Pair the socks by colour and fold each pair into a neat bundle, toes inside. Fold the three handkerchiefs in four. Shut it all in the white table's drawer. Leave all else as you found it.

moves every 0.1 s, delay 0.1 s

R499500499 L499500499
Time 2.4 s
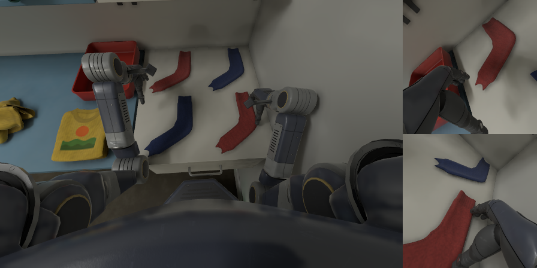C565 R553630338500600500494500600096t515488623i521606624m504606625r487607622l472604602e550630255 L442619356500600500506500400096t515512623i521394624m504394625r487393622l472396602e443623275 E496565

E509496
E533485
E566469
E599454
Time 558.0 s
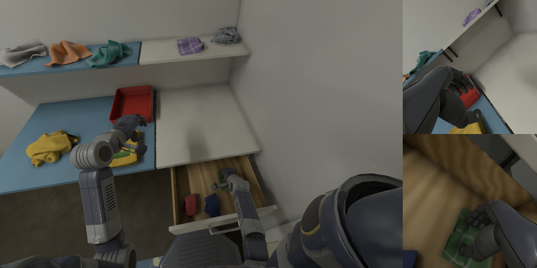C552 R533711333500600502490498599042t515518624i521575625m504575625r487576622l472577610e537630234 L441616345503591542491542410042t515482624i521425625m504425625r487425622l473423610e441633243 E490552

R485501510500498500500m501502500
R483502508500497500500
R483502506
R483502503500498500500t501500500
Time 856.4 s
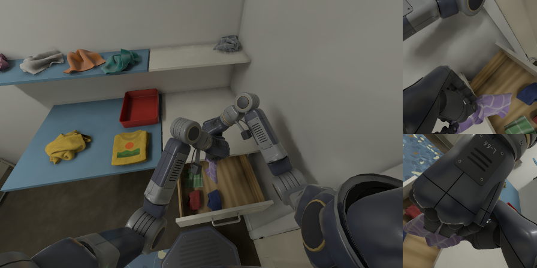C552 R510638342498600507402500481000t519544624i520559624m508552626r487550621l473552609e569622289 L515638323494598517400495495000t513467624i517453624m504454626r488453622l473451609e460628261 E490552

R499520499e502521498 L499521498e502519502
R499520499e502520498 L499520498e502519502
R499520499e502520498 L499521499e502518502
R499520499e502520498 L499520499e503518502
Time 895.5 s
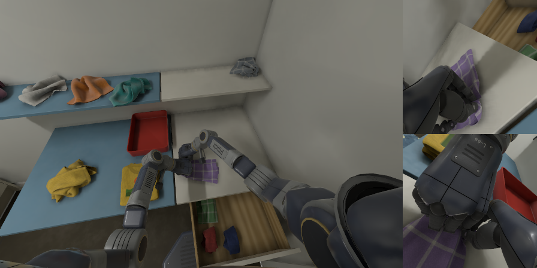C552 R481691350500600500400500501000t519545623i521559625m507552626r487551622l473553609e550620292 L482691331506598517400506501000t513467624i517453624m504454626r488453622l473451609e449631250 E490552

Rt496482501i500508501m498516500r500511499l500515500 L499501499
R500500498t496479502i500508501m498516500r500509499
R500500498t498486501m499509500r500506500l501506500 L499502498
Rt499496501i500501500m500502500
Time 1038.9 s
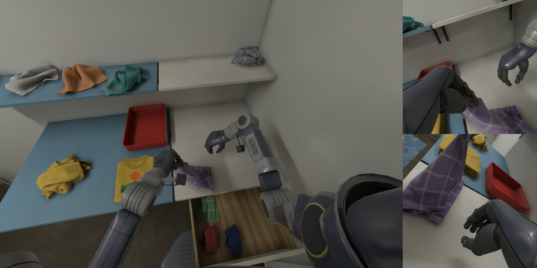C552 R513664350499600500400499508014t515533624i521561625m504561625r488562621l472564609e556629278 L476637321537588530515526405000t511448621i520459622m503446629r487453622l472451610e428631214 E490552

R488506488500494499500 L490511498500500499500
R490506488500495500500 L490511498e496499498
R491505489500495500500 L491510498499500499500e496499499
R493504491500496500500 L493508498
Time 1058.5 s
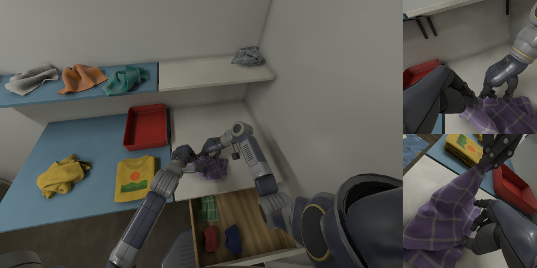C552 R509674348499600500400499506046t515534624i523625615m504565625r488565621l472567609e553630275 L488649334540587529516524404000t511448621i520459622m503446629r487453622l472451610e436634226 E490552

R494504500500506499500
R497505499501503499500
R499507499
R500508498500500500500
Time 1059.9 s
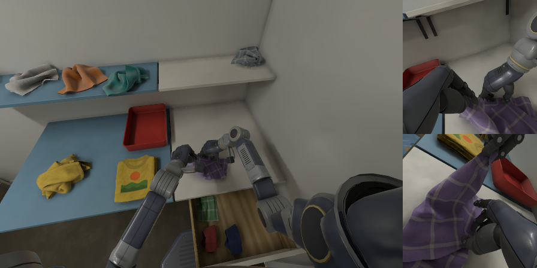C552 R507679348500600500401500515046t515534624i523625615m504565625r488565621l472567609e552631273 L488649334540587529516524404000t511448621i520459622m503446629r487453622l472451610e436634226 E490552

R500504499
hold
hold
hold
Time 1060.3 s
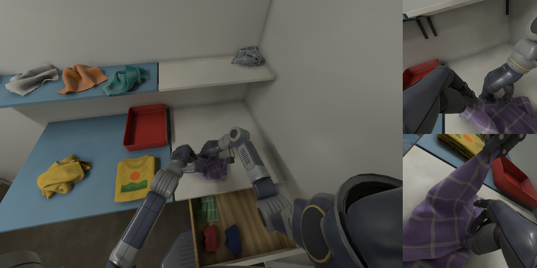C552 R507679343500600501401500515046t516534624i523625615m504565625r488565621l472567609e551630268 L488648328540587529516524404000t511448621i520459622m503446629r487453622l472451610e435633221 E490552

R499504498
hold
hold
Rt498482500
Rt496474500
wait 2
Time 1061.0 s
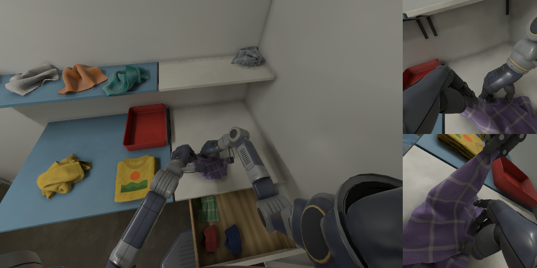C552 R506679343500600501401500515054t515526623i523625615m504565625r488565621l472567609e551630268 L488648328540587529516524404000t511448621i520459622m503446629r487453622l472451610e435633221 E490552

hold
hold
hold
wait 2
R500504498499500498500
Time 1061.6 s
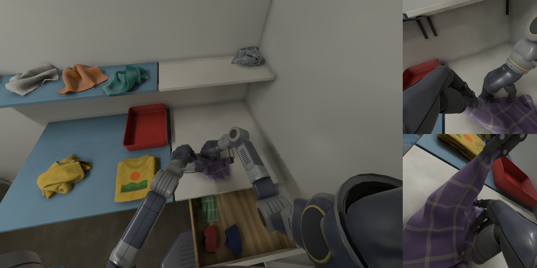C552 R506679343500600501401500515067t512513624i523625615m504565625r488565621l472567609e552630268 L488648328540587529516524404000t511448621i520459622m503446629r487453622l472451610e435633221 E490552

R500505499499500497500
R500505499500500498500
R501504498
hold
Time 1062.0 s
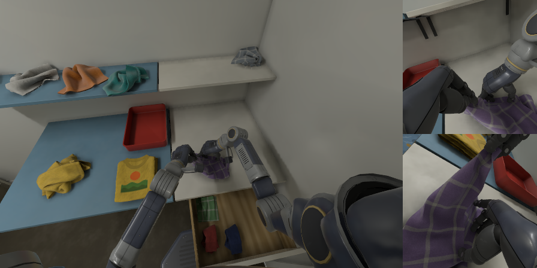C552 R506680343503600501401503515069t512511624i523625615m504563624r488565621l472567609e551630269 L488648328540587529516524404000t511448621i520459622m503446629r487453622l472451610e435633221 E490552

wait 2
Rm500512501r500512500l501513500
Rm500513502r500513501l503509500
Rm500513502r500514501l503507500
Rm500515502r500513500l501503501
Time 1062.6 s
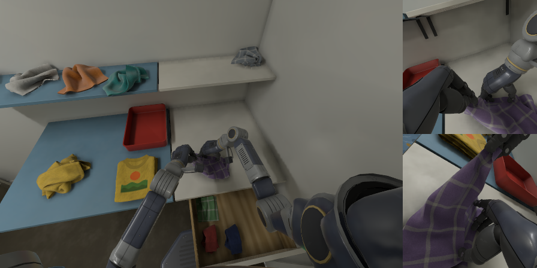C552 R506680343503600501401503515071t512511624i523625615m504568623r488574622l473576609e551630268 L488648328540587529516524404000t511448621i520459622m503446629r487453622l472451610e435633221 E490552

Rm500515502
Rm500515502l499504500
Rm500513502l499505500
Rl499505500
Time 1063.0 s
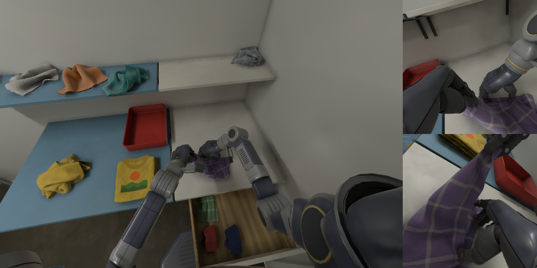C552 R506680343503600501401503515076t512510624i523625615m504576623r488586622l474580610e551630268 L488648328540587529516524404000t511448621i520459622m503446629r487453622l472451610e435633221 E490552

R499504498499500499500l500504500
Rl499505499
hold
hold
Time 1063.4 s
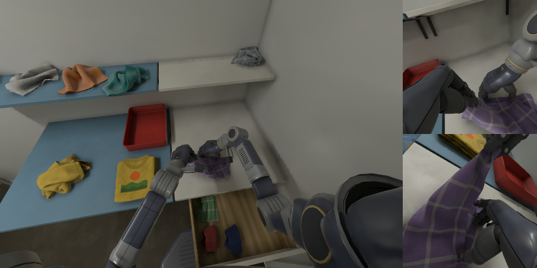C552 R506680343503600501401503515079t512509624i523625615m504580623r488587622l473586610e551630269 L488648328540587529516524404000t511448621i520459622m503446629r487453622l472451610e435633221 E490552

hold
Rm500514501r500512500l500513494
Rm500517501l500514494
Rm500517501r500511500l500513494
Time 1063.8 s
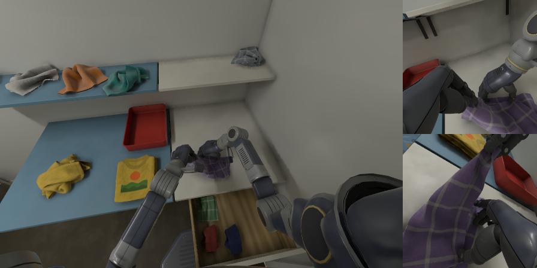C552 R506680343503600501401503515081t512509624i523625615m504584623r488593622l472595607e551630269 L488648328540587529516524404000t511448621i520459622m503446629r487453622l472451610e435633221 E490552

Rm500516500r500508500
Rr500507500
Rm500510500r500506500
Rm500507501
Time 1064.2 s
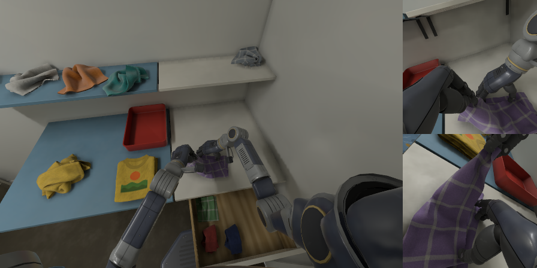C552 R506680343503600501401502515087t512509624i523625615m504597623r487604622l472604602e551630269 L488648328540587529516524404000t511448621i520459622m503446629r487453622l472451610e435633221 E490552

hold
Rm500506501
Rm500506501
hold
Rm500505501
Rm500505501
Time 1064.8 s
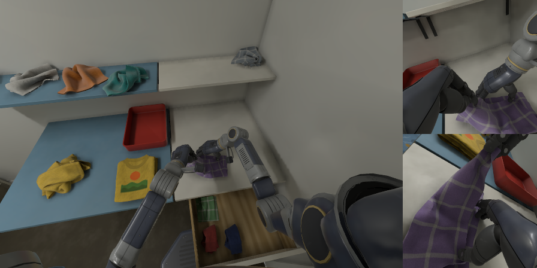C552 R506680343502600501401502515090t512508624i523625615m504603623r487607622l472604602e551630268 L488648328540587529516524404000t511448621i520459622m503446629r487453622l472451610e435633221 E490552

Rm500505501
Rm500505501
Rm500505501
hold
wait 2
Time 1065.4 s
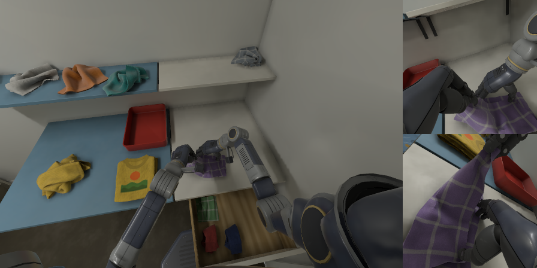C552 R506679344502600501401502515093t512509624i523625615m504608624r487607622l472604602e551630268 L488648328540587529516524404000t511448621i520459622m503446629r487453622l472451610e435633221 E490552

R499505497499500499500
R500506497
R500505497
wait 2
Rt500499500
Rt499493502
Rt498489501
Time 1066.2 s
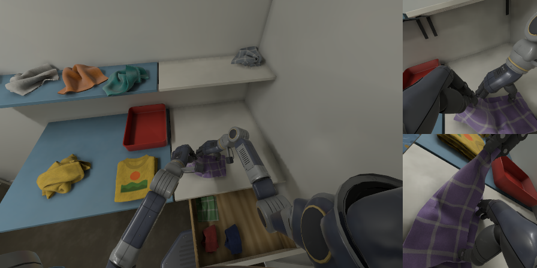C552 R506680343501600501401501515093t512509624i523625615m504609624r487607622l472604602e551630268 L488648328540587529516524404000t511448621i520459622m503446629r487453622l472451610e435633221 E490552

Rt498487500
Rt498482496
Rt498485496
hold
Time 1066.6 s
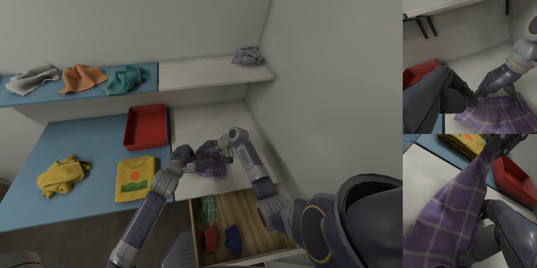C552 R506680343501600501401501515096t509495624i523625615m504609624r487607622l472604602e551630268 L488648328540587529516524404000t511448621i520459622m503446629r487453622l472451610e435633221 E490552

hold
hold
hold
R500504497499500501500
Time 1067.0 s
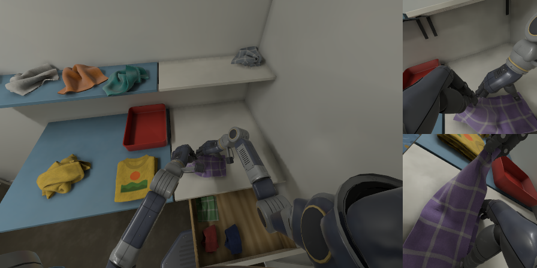C552 R506680343501600501401501515096t508485621i523625615m504610624r487607622l472604602e551630268 L488648328540587529516524404000t511448621i520459622m503446629r487453622l472451610e435633221 E490552

R501503498500500504500
R501500498500500507500
R502498498501500509500
R503497498501500511500
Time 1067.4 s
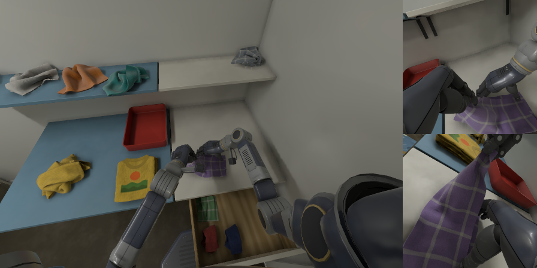C552 R507680349492600502401492515096t507484621i523625615m504610625r487607622l472604602e552631272 L488649334540587529516524404000t511448621i520459622m503446629r487453622l472451610e436634226 E490552

R503497498501500511500
R502498498501500510500
R502499498501500508500
R501500498501500505500 L499500499
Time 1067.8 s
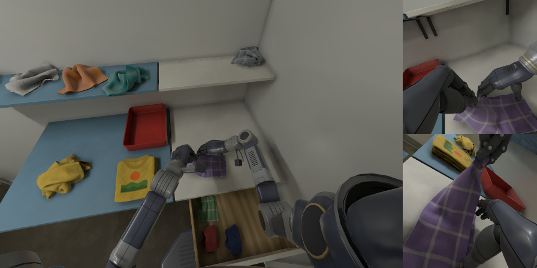C552 R507677343478597504404478515096t507484621i523625615m504610625r487607622l472604602e552631265 L488648328540587529516524404000t511448621i520459622m503446629r487453622l472451610e435633221 E490552

hold
hold
hold
R499500499500500500500
hold
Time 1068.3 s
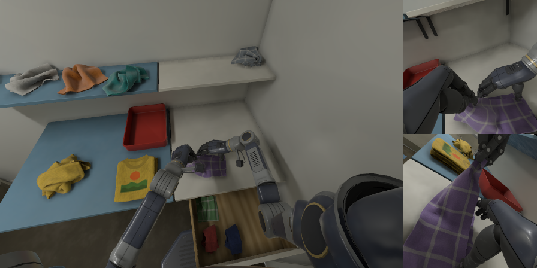C552 R507676343476597505404476515096t507484621i523625615m504610625r487607622l472604602e552631264 L488648328540587529516524404000t511448621i520459622m503446629r487453622l472451610e435633220 E490552

hold
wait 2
Ri499490506m500489501r500494500l500492504
Ri498484508m500482502r500484503l498488506
Ri499484508m500482501r499482503l497485506
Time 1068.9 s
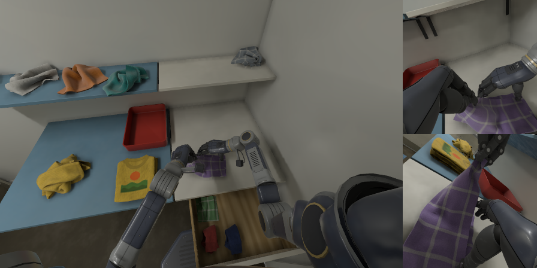C552 R508677349476597505404476515096t508484621i523620618m504604625r488603622l472600605e552632269 L488649334540587529516524404000t511448621i520459622m503446629r487453622l472451610e436634226 E490552

Ri500483506m500483500r499482501l498489504
Ri500483505m500484499r500484500
Ri500482504m500486499r501487499l501494501
Ri499482502m500487499r501490498
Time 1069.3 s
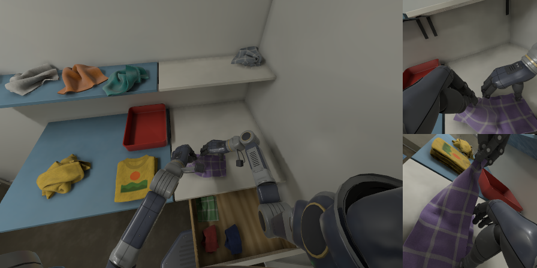C552 R508677349476597505404476515090t507484621i522597626m504581626r487580624l470587610e552632269 L488649334540587529516524404000t511448621i520459622m503446629r487453622l472451610e436634226 E490552

Ri500486501m500492500r500494498
Ri500490500l501496500
Ri500492499l501496500
Rr500499499l501496500
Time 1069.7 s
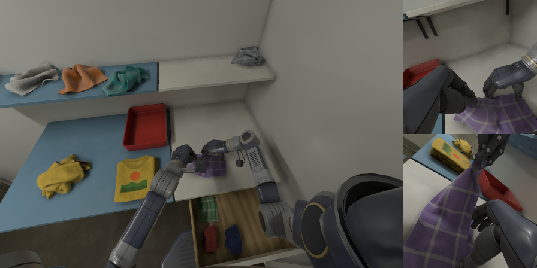C552 R508677349476597505404476515077t507484621i522580628m504571625r487573622l471581610e552632269 L488649334540587529516524404000t511448621i520459622m503446629r487453622l472451610e436634226 E490552

Ri500495499l501496499
Ri500495498
R500499499t508513504i500501499m500505500r500505500l501501499
R500498500500500499500t508520504
R501496501t506519503
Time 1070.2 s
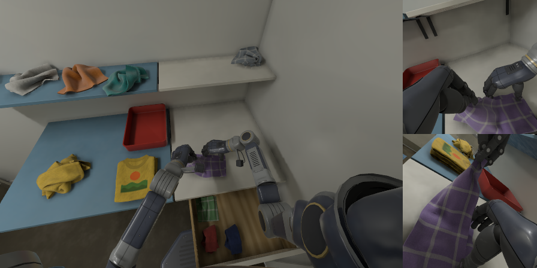C552 R508677349476597505404476515071t509486622i521573626m504572625r487573621l472576609e552632269 L488649334540587529516524404000t511448621i520459622m503446629r487453622l472451610e436634226 E490552

R501494501500499498500t502513501
R502492501500499497500t500510500
R503492501500499497500t500510500
R504494501499499496500t500510500
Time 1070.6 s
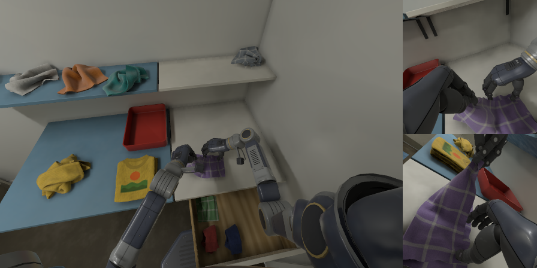C552 R509675349479598504403478514056t515506625i521576626m504576625r487576621l473578609e553632271 L488649334540587529516524404000t511448621i520459622m503446629r487453622l472451610e436634226 E490552

R505496500499499496500t501507499i499492499m500495499r500493500l500494500
R506498499500498496500t502521496i499482497m500489498r500489500l500490500
R508499498500498495500t500502500i500501500m500501500r500501500l500502500
R509499497499499495500l500506500
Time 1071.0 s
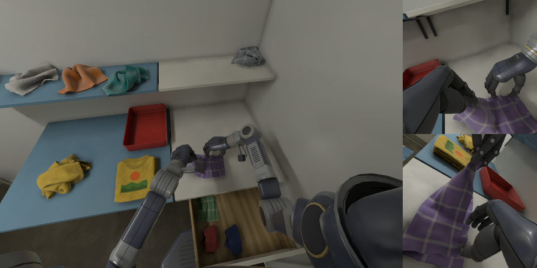C552 R511673350484599503402484513041t515517624i521572625m504574625r487573622l473575609e553631272 L488649334540587529516524404000t511448621i520459622m503446629r487453622l472451610e436634226 E490552

R509500495499499495500
R508500495499499495500
R504500495499498495500
R501501496500498496500i500501500
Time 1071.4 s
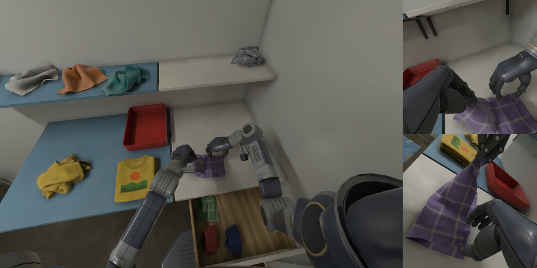C552 R516673349492600501401492511043t515518625i521575626m504576625r487576622l473579609e554631273 L488649334540587529516524404000t511448621i520459622m503446629r487453622l472451610e436634226 E490552

R499504496500499497500
R499506496500499497500
R498507497500499497500
R498506498
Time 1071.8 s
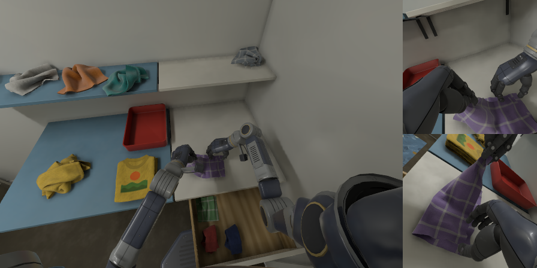C552 R517675347498600501400498509044t515518625i521576626m504576625r487576622l473579609e554631273 L488649334540587529516524404000t511448621i520459622m503446629r487453622l472451610e436634226 E490552

R499503498500500499500
R499500498
hold
hold
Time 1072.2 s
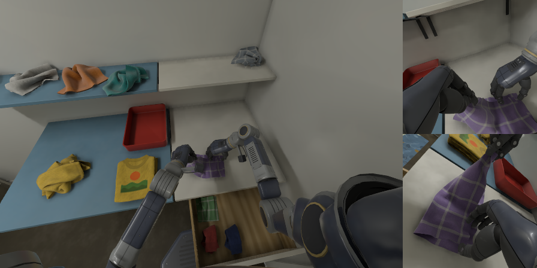C552 R517677347500600500400500508044t515518625i521576626m504576625r487576622l473579609e554631272 L488649334540587529516524404000t511448621i520459622m503446629r487453622l472451610e436634226 E490552

R498502499
R498505500
R498506500
R499506499
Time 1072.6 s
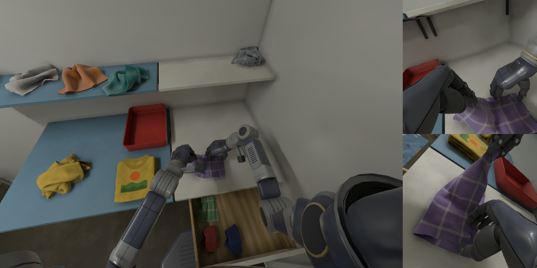C552 R516678347500600500400500508044t515518625i521576626m504576625r487576622l473579609e554631273 L488649334540587529516524404000t511448621i520459622m503446629r487453622l472451610e436634226 E490552

hold
hold
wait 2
R499500499
R499501499
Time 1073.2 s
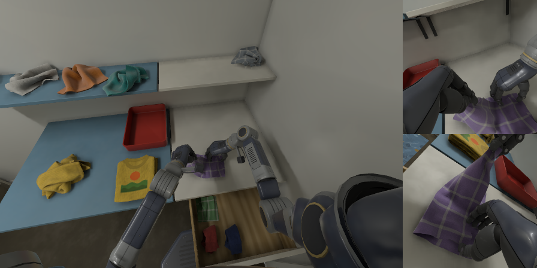C552 R516679347500600501400499508044t515518625i521576626m504576625r487576622l473579609e554631273 L488649334540587529516524404000t511448621i520459622m503446629r487453622l472451610e436634226 E490552

R499503499
R499503499
R500504498
hold
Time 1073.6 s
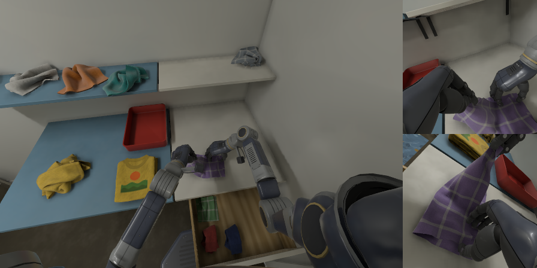C552 R516680347499600501400499508044t515517625i521576626m504576625r487576622l473579609e554631273 L488649334540587529516524404000t511448621i520459622m503446629r487453622l472451610e436634226 E490552

R500503499
R499503499
Rt500500499
hold
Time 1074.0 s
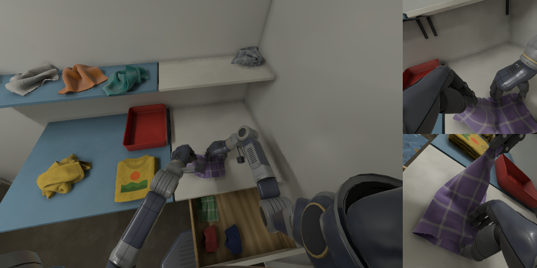C552 R515679342499600501400499508044t515517624i521576626m504576625r487576622l473579609e553630267 L488648328540587529516524404000t511448621i520459622m503446629r487453622l472451610e435633221 E490552

hold
Rt499500500
hold
Rt500500501i499501500 L499500499
L496501500498501500500
L493501502496501500500
L491502504495501500500
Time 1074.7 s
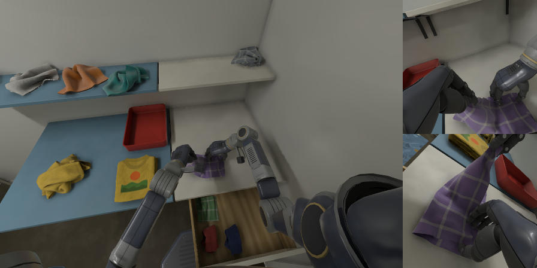C552 R515679342499600501400499508043t515518624i521576625m504576625r487576622l473579609e553630267 L487648328540588527516523404000t511448621i520459622m503446629r487453622l472451610e436633221 E490552

L490502505493502500500
L488503505492503500500
R500503498i500501500 L487504506492503500500
L488505506491503500500
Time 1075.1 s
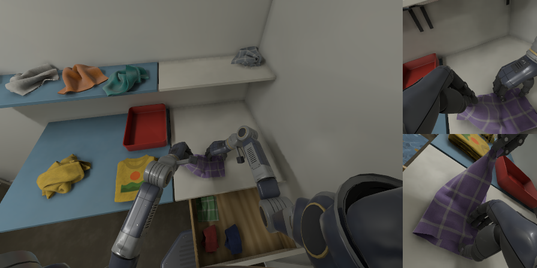C552 R515679342500600501400500508043t515518625i520576625m504576625r487576622l473579609e553630267 L484649330540590519513515402000t511448621i520459622m503446629r487453622l472451610e439634225 E490552

Ri501501500 L488504506491503499500
Rt500499500i501500500 L489505506491503500500
L490505506491502500500
Rt499498500 L491505506491502500500
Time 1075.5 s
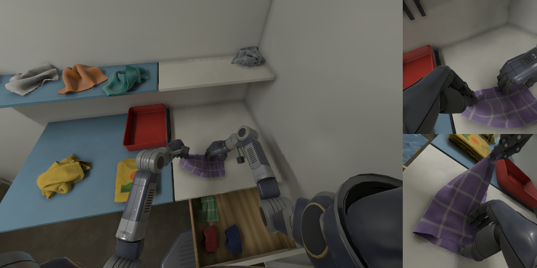C552 R516680348500600501400500508043t515518625i521577625m504576625r487576622l473579609e554631273 L479652338541591503508499400000t511447620i520459622m503445629r487453622l472451610e445634238 E490552

L491506507491503500500
L492506507491503501500
L493507507491503501500
L493508507492502501500
